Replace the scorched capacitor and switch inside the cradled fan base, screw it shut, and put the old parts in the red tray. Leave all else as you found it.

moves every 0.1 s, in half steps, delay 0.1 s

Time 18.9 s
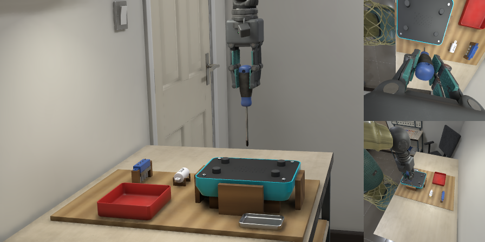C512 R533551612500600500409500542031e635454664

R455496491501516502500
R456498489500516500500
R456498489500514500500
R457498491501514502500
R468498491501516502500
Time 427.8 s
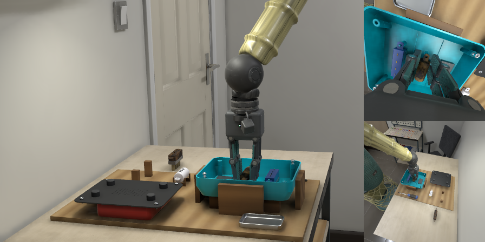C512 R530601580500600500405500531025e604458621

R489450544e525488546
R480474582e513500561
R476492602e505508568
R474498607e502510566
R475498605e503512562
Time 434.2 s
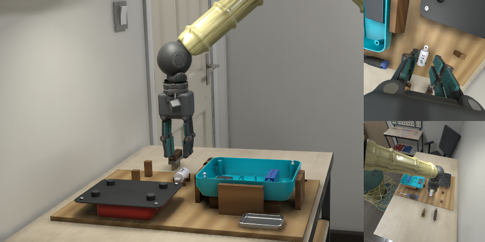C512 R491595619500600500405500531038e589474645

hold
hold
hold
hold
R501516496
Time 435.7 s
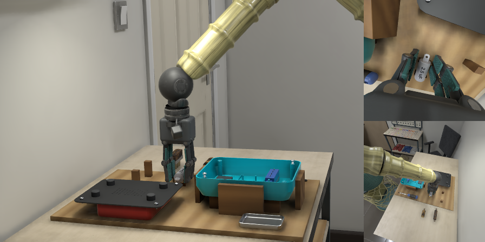C512 R491611617500600500405500531038e582480643

hold
R499498498500500500462
hold
hold
hold
R502500499
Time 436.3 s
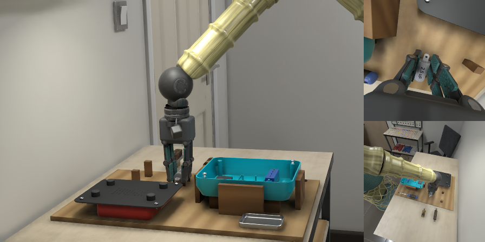C512 R491611617500600500405500531025e582480643

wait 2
R502488499
R502472499
R502446499e523480505
R502426499e530472507
R503418497e535468504
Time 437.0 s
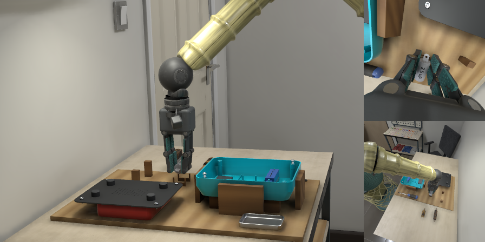C512 R491603617500600500405500531025e585477643

R511422488e537466497
R538450462e539462483
R567478434e541458470
R582494421e540458462
R582498421e540462460
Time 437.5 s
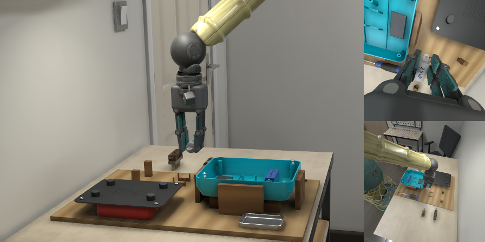C512 R501589607499600500405499530025e595467640

R582500421e539464458
R582500421e539468458
R582500421e537470459
R579504424e533474460
R556512446
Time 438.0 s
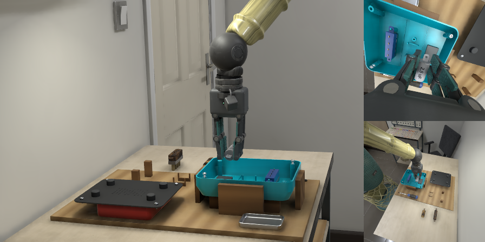C512 R524589586499600501405499531025e606457628

R533522471
R511516488
R503508497
hold
hold
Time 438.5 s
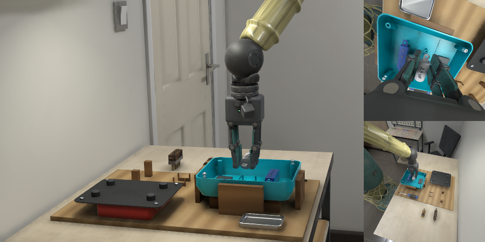C512 R530593580500600500405500531025e608455623

hold
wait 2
R500506500
R498514501
R498520501
R500522500
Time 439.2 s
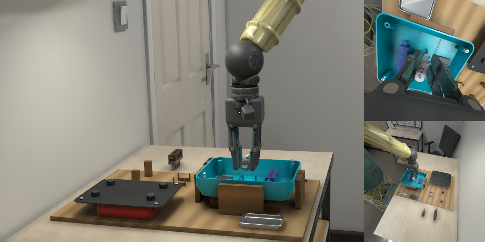C512 R530594580500600500405500531025e607456622

R500522500
R500520500
R500516500
R500512500
R500506500
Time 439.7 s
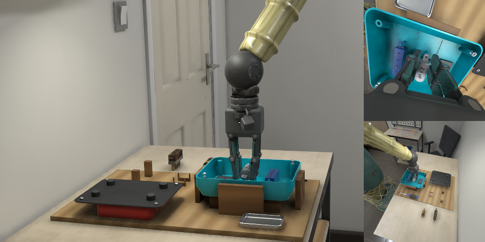C512 R530599580500600500405500531025e604458620

R500502500
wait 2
R500502500
R500506500
R500510500
R499510498e491506505
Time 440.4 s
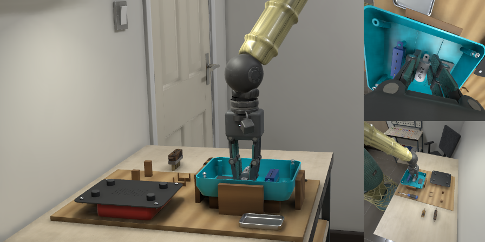C512 R530601580500600500405500531025e603458620

Re494504506
hold
hold
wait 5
R500500500500500500513
hold
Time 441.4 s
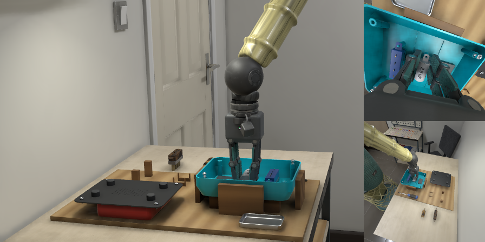C512 R530603580500600500405500531025e602459621

hold
hold
hold
hold
R500472500
R503444501502500499500
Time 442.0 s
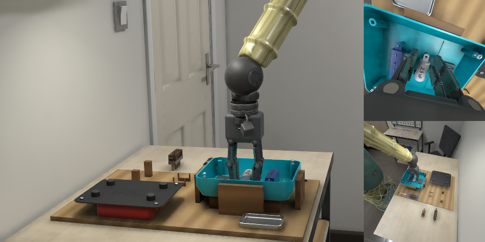C512 R530603580500600500405500531039e602459621

R514432506510500497500
R530442514519502494500
R559464527523504493500e556470459
R587484543524504490500e564468463
R603496553524504490500e564470458
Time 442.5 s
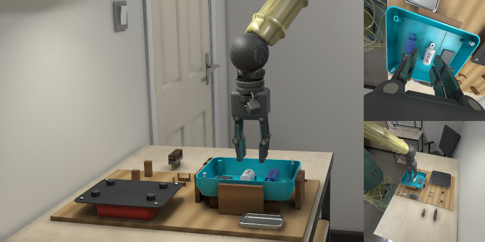C512 R536589584503599511405499532039e615451615

R601498552524502490500e562474457
R577500538522502491500e545484456
R553504527518504492500e526492456
R525504513511502494500e510498472
R508502504e501500489
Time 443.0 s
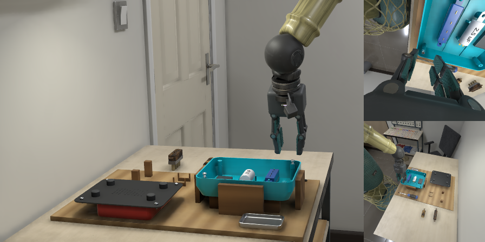C512 R559588595511595530406500534039e629446604

Re499500498
hold
R499500498500500500480
hold
hold
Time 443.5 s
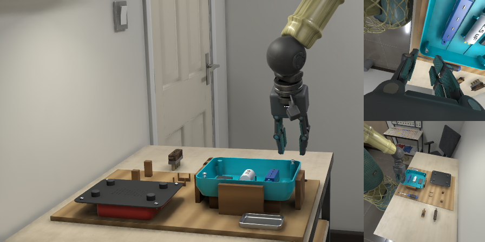C512 R560589596512594532406500535032e629446603

hold
hold
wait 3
R503514503
R506526504
R504526505
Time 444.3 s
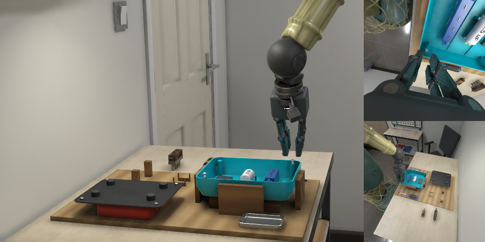C512 R560590596512594532406500534019e628446603

R502518506e487504500
R504510505e492502502
Re498500501
hold
hold
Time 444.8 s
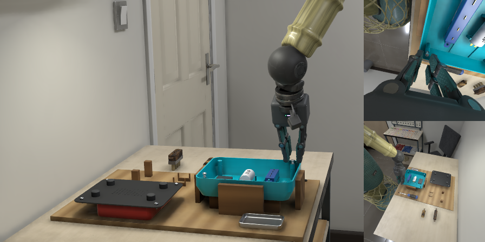C512 R561594597512594532406500535018e626447602

R500500500500500500482
hold
hold
hold
hold
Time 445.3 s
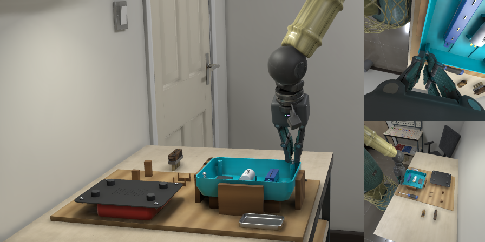C512 R561594597512594532406500535008e626447602

hold
R499498498500494500500
R499498498500490500500
R500496500500492500500
R500492500
hold
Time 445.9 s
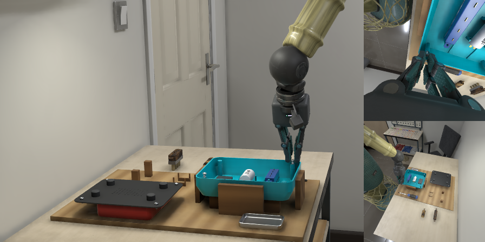C512 R561594597510594533405500531008e626447602

R502494499
hold
R499498498
hold
hold
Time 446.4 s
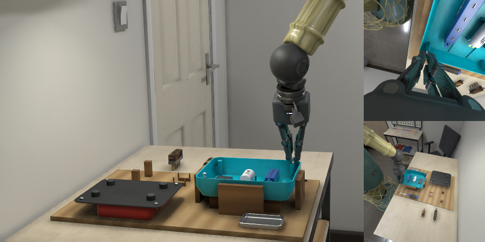C512 R561593597510594533405500530008e627446602

hold
R487488498
R468478493e492502509
R450488489e472512505
R441504487e458520494
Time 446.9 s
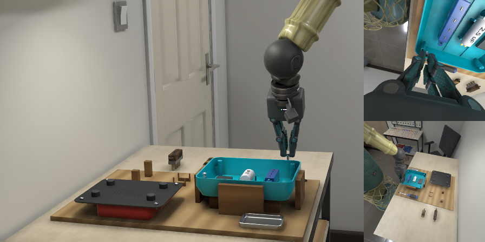C512 R556590596510594532405500530008e627447603

R460516492e465516490
R486518496e480510490
R502512499e492504494
hold
hold
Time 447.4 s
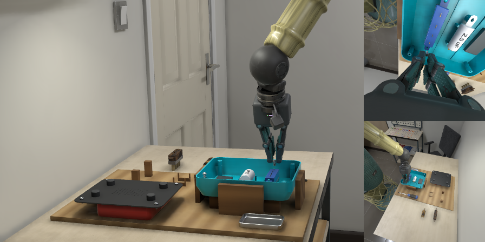C512 R549593595510594533405500530008e619450602

hold
hold
R501506496
R502512493
R502510493
hold
